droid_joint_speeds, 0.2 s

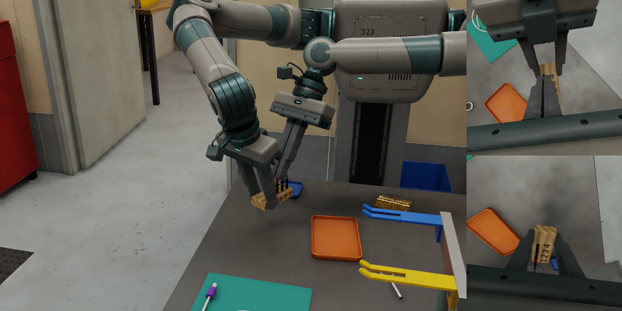R joints 108 37 -124 77 -51 80 -117, 642 -281 88, -27 19 -94, -58 -82 0, 39. L joints 96 -6 -93 87 -111 72 -118, 619 -253 137, 41 -29 -86, -58 -81 0, 2. Torso joints 642. Camera 1525 -171 598, -89 -18 -42, -18 98 -2

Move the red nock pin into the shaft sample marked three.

[0.00, 0.00, 0.00, 0.00, 0.00, 0.00, 0.00, 1.00, -0.01, 0.00, -0.01, 0.00, -0.01, -0.01, 0.00, 0.97, 0.000]
